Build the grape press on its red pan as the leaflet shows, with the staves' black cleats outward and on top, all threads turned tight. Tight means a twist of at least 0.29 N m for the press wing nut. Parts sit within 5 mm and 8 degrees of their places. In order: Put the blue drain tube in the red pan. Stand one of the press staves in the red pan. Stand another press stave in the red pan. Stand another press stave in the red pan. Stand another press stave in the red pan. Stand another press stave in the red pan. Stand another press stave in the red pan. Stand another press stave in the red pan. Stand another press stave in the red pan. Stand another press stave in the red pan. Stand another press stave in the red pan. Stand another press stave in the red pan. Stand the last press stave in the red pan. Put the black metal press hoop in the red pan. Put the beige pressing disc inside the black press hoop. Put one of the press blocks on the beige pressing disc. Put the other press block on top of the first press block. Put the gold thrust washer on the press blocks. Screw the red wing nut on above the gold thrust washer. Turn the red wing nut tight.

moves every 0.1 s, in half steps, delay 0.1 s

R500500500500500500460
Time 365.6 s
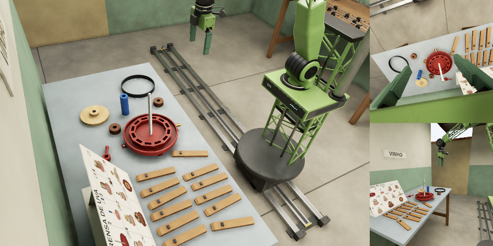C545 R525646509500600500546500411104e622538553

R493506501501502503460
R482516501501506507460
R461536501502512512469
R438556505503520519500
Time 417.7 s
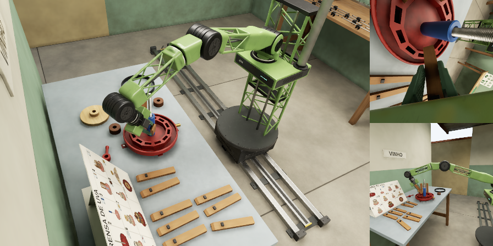C545 R480722459544583535532450581029e530646520

R433500514460448490500
R435496519463448489500
R433496518465448485500
R435502519468448483500
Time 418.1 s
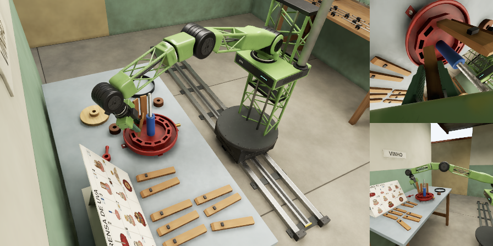C545 R466721462539589526493475597029e523648526

R451510523474454481500
R474514527482464479500
R496514523493478483500
R510512519502490488500
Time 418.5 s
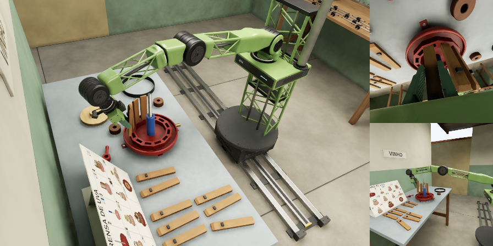C545 R455723467543588522458498591029e514661529

R514504512
R504502505501500498500
hold
hold
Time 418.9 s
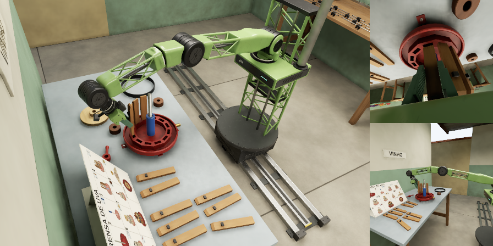C545 R457724470547585524454500589029e514662530

hold
hold
R502502501
R504506500
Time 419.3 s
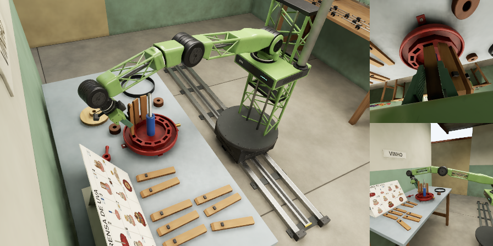C545 R457724470547585524454500589029e514662530

R504508500
R504510500
R506510501
R504510500
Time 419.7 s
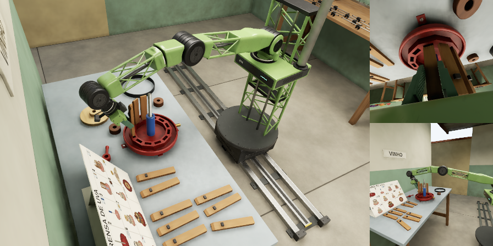C545 R458726470547585524454500589029e514660530

R500510500
R500512500
R500510500
R500510500
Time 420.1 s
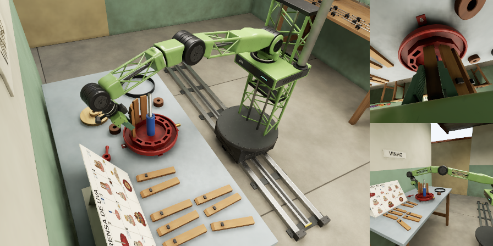C545 R458729470547585524454500589029e515660530

R500512500
R500512500
R500512500
R500510500
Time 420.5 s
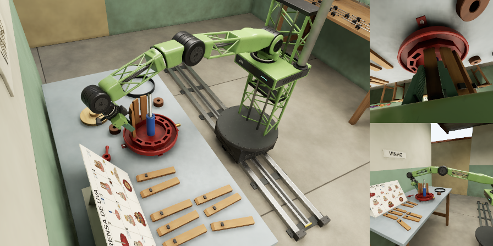C545 R458731470547585524454500589029e514660530

R500510500
R500512500
R500512500
R500510500
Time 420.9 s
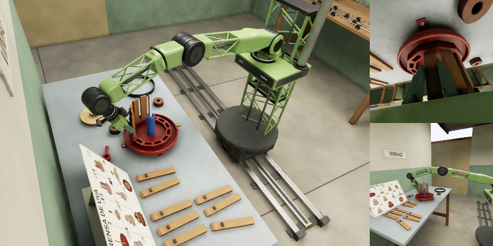C545 R458734470547585524454500589029e514661530

hold
hold
R500500500
hold
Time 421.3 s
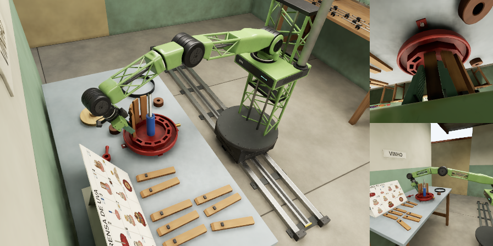C545 R458734470547585524454500589029e514662530

hold
hold
R500502500500500500510
R500502500500500500506
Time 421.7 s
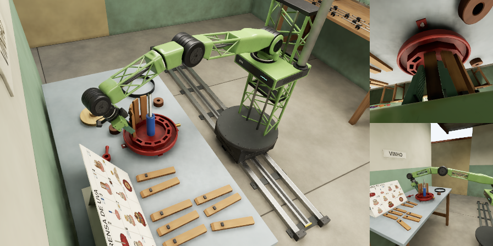C545 R458734470547585524454500589029e514662530

R500504500
hold
hold
R498498499
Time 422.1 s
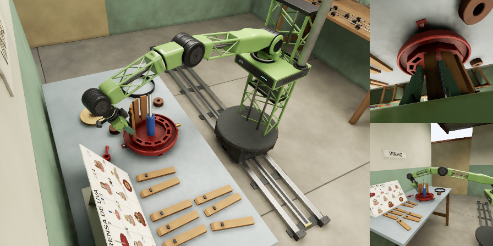C545 R458735470547585524454500589035e514662530

R498494499
R495484497
R489468494
R483454493499502502500
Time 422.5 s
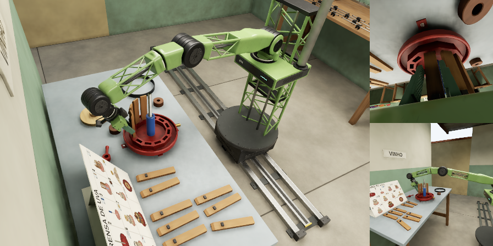C545 R458733469547585524454500589035e514663529

R477438492497506505500
R468418492497520514500
R465410490499536522504
R488396493507544520500
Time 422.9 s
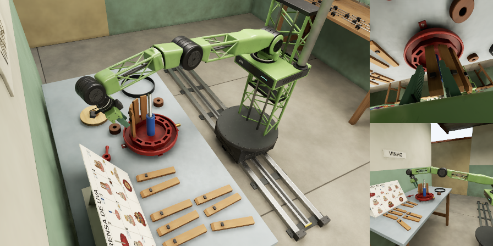C545 R452720468544588520461499592035e512665530

R513394493514548512500
R522410489515546510500
R522426489513540509500
R521450491510528508500
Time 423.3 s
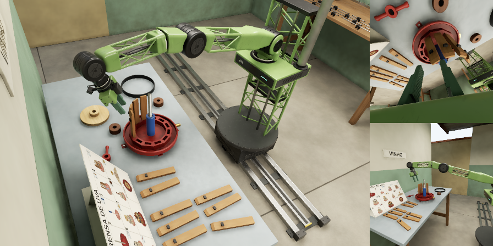C545 R453698466538591513495488599039e516650533

R512474495506516506500
R505488498
hold
hold
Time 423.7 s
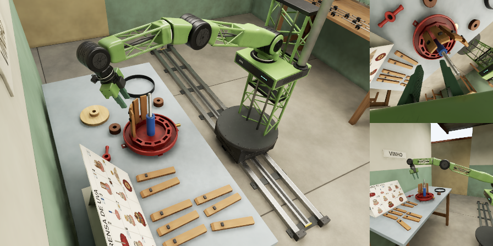C545 R456690465536592512510483598039e519642533

hold
hold
B500501500
B501505500
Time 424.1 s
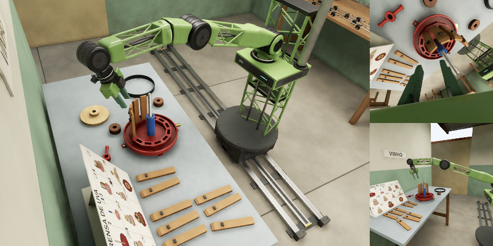C545 R456691464536592512510483598039e519642533

B502514500
B502524500
B504533501
B505540501
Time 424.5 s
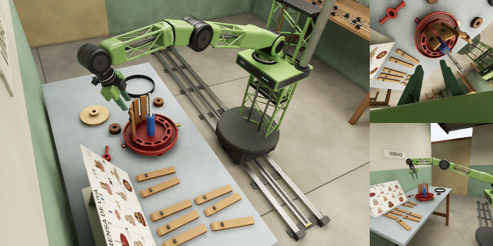C545 R458691460536592512510483598039e522642528

B505547501
B506553501
B507558501
B508562500
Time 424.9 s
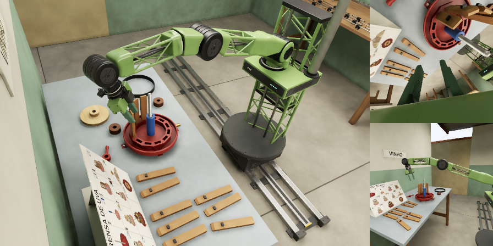C545 R468691441536592512509483598039e531642510

B508564500
B507565501
B507564501
B508562501
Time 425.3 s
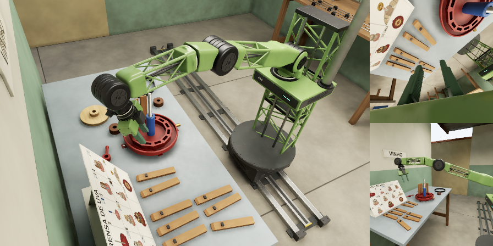C545 R481691416536592512509483598039e544642485

B507559501
B506554501
B506548501
B505542501
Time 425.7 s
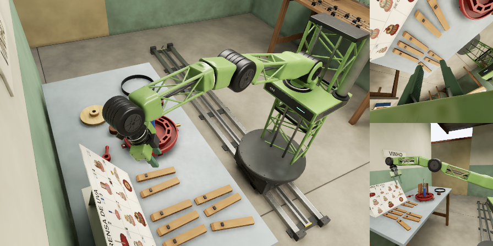C545 R494691392536592512509483598039e556642461

B504534500
B504526500
B502517500
hold
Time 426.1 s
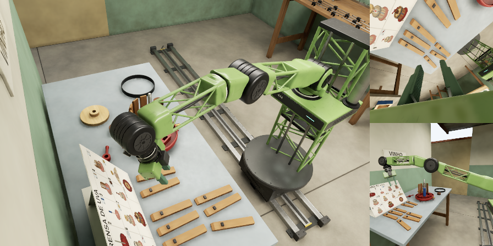C545 R501691378536592513509483598039e564642447

hold
hold
hold
hold
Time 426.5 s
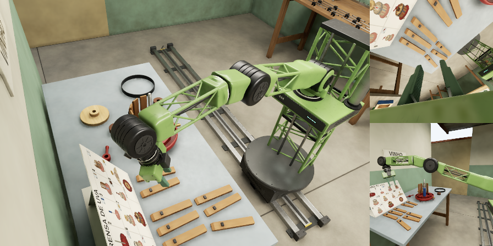C545 R502691376536592512509483598039e564642445

hold
R505506503504506500500
R511514509512516502500
R520524513520528505500
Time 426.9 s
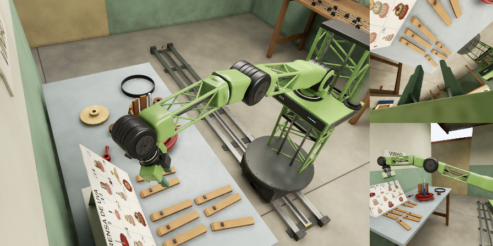C545 R502691376536592513511482598039e565641445

R529534518528540507500
R535540524535546508500
R538542526536548509500
R539542524535550511500
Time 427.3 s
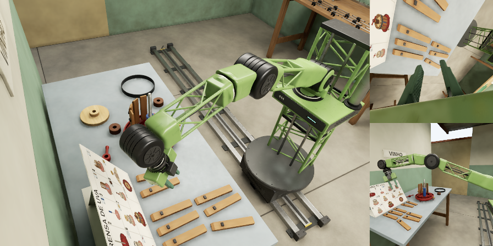C545 R508698380537590521537464586039e569633445

R539540524535550511500
R538544526535550511500
R539546524536550509500
R541540525538550510500
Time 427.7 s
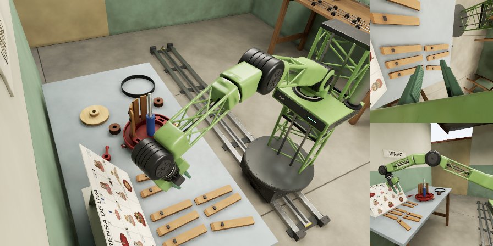C545 R517708386540586531568449553039e572628445

R540542522537550512500
R540542522535550511500
R542540523535550511500
R540544522537550512500
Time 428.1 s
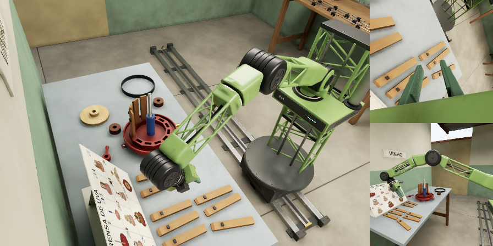C545 R526717391547580537584447509039e574628444

R543542522537548512500
R543542522538548510500
R541542521538550510500
R541544521535550511500
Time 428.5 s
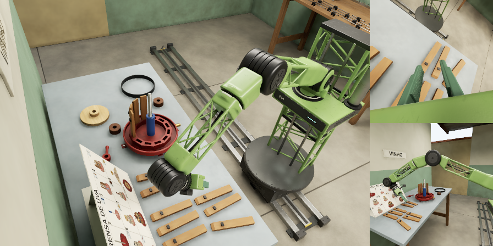C545 R535727396555573540583458463039e574628444

R541544521535548511500
R541542521537548512500
R539544520537548512500
R538542519533542507500
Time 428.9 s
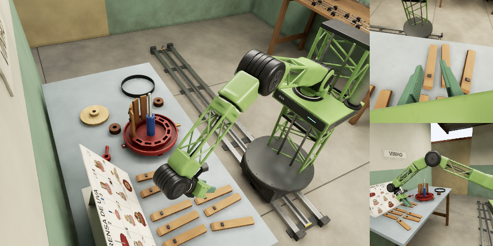C545 R544736401564567538565480426039e573629444

R534542517526532503500
R526536515518518501500
R516522512509508500500
R507512504
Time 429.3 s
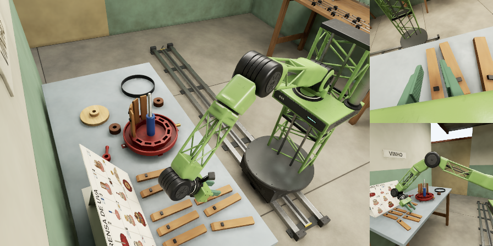C545 R552745405570562535545499411039e571631444

hold
R500498500500500500500
hold
hold
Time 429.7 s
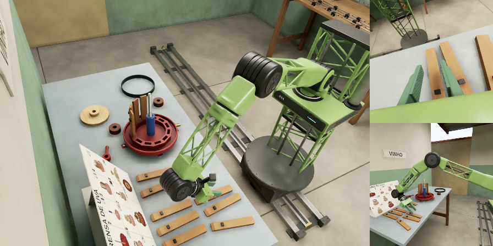C545 R553746405571562535544500410039e571632444

hold
R503514502501500498500
R507528504
R507534504
R509528505
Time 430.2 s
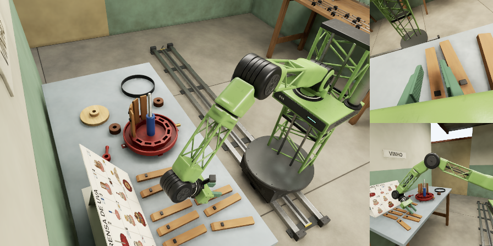C545 R553750406571561535544500410039e571634443

R507524504
R503518502
R502508501
R500504500500500500476
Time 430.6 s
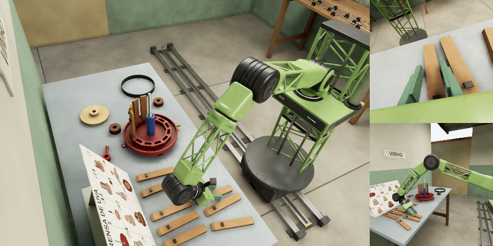C545 R555755406571561535544500410039e570636443

hold
hold
hold
hold
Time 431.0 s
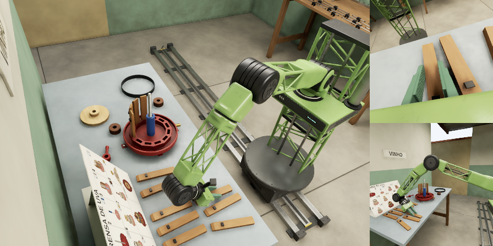C545 R555755406571561535544500410029e570637442

hold
R500496500
R500482500
R497466501501502503500
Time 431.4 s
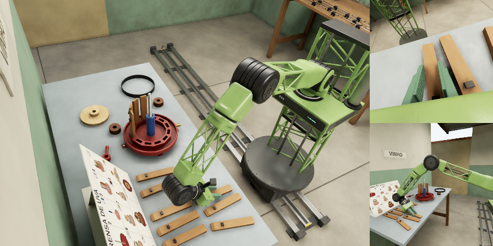C545 R555755406571561535544500410029e570636443

R477452508508512511500
R455446519517524519500
R439454528525536525500
R430468532532542529500
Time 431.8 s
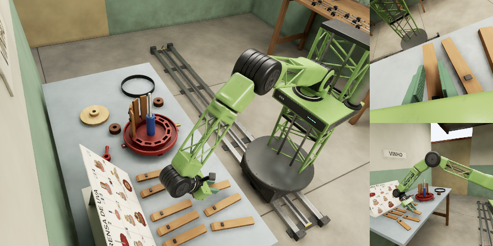C545 R550745408569564532535509407029e570629447

R425476536534544530500
R427480537534544530500
R426478539534544530500
R424476538534544530500
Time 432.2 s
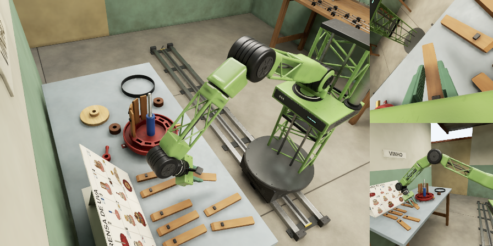C545 R534740416564572527499536407029e565624457

R422476541534544530500
R423478539534544530500
R422478541534546530500
R425478540534546530500
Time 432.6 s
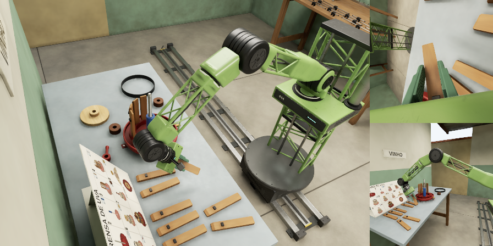C545 R517734425556579526459553426029e561621465

R424478542534544530500
R424480542534544530500
R425480543534544530500
R425478543533544532500
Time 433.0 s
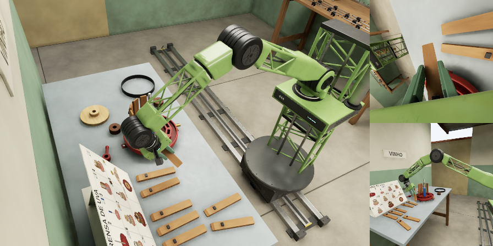C545 R500730434547584529427555460029e556622471

R425478543533544532500
R426478546533546532500
R426482546534546530500
R429484545534544530500
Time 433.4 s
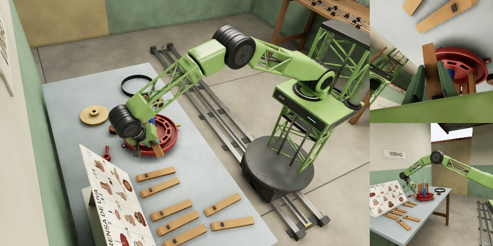C545 R484725443538586535408540501029e552625475

R431488546534544530500
R434490548534542530500
R446502548532536525500
R465512542527530517500
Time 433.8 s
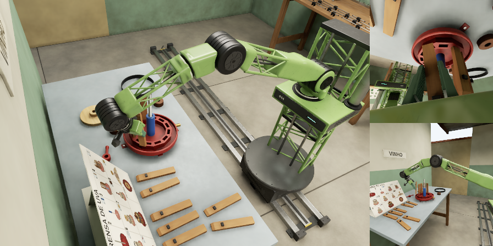C545 R468722454532584544409514540029e545634478

R489516533518520508500
R503514523511508501500
R506510510
R503504502501500498500
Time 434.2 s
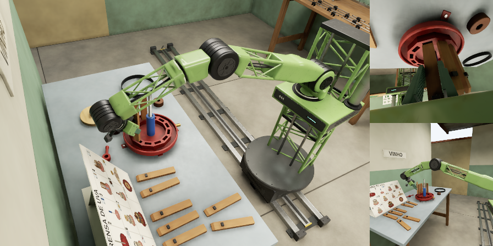C545 R464724461533579552416500554029e542640479

hold
hold
R502500501
R504502505
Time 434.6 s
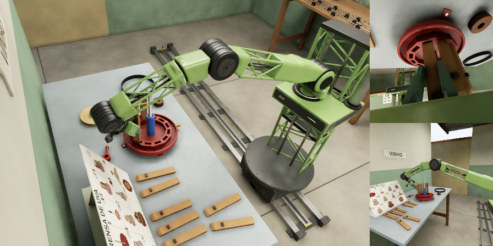C545 R465725461534579552416500554029e542641479

R508504507
R506506506
R502510501
R500512500
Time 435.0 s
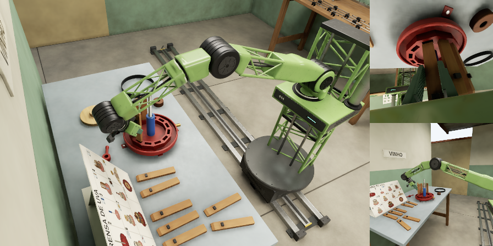C545 R466726462534579552416500554029e542639480

R500510500
R500510500
R500512500
R500514500
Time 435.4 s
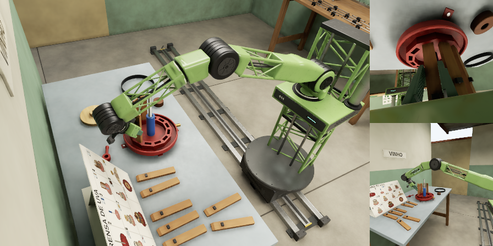C545 R466729462533579552416500554029e542640480

R500510500
R500510500
R500512500
R500512500
